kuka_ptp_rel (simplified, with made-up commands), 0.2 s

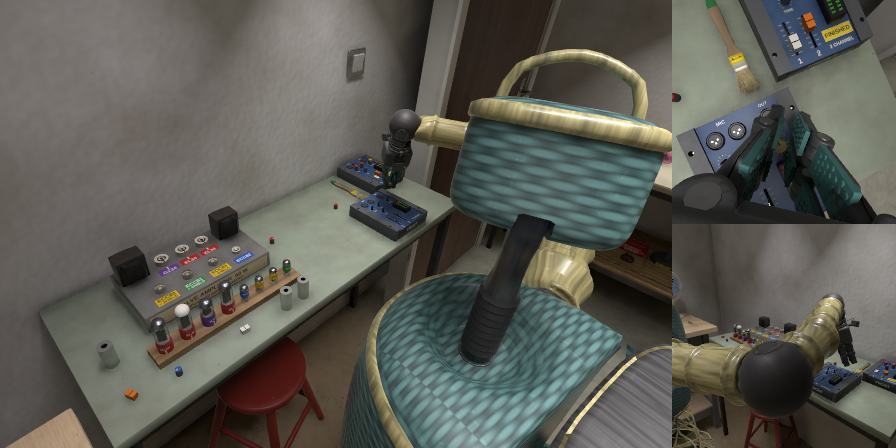R joints 128 71 61 112 84 85 69, 703 -477 114, 30 -18 -94, -51 -86 0, 12. Torso joints 485. Base. Camera -89 347 741, 64 -50 -59, -59 -81 5

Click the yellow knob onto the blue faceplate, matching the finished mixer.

PTP_REL {A1 -0.44, A2 -0.10, A3 -0.43, A4 0.18, A5 -0.59, A6 -0.22, A7 1.84}
GRIP(0.0)
